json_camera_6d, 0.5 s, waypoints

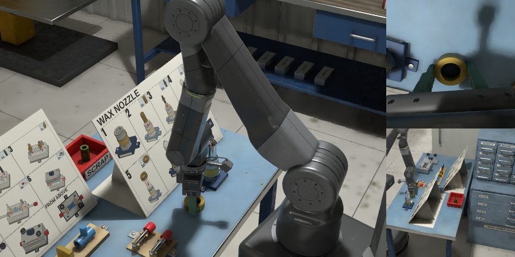R 3 200 1555, 1 81 58, -13 58 -80, 55. Base. Camera 1083, -1 -81 -58
{"arm": {"position": [0.003, 0.200, 1.555], "rotation": [0.991, 0.070, -0.113, -0.132, 0.579, -0.805], "gripper": 0.055}, "base": [0.000, 0.000, 0.000]}

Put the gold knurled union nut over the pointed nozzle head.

{"arm": {"position": [0.004, 0.157, 1.529], "rotation": [1.000, 0.003, -0.010, -0.010, 0.583, -0.813], "gripper": 0.045}, "base": [0.000, 0.000, 0.000]}
